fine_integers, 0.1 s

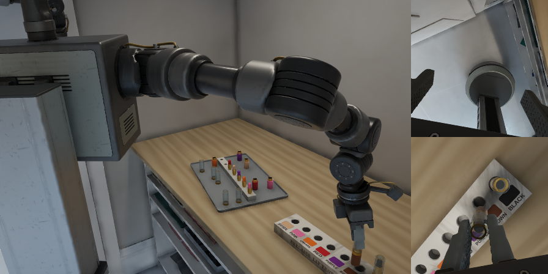R -17 -730 119, -1 -17 -98, -100 1 0, 21. L 578 257 435, 0 0 -100, 0 -100 0, 110. Camera -712 -467 675, 92 12 -38, 11 -99 -5
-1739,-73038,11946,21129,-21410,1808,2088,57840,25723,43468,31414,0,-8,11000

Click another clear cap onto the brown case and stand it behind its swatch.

-1631,-73958,11578,21147,-21397,1816,34,57812,25735,43475,31411,14,-5,11000
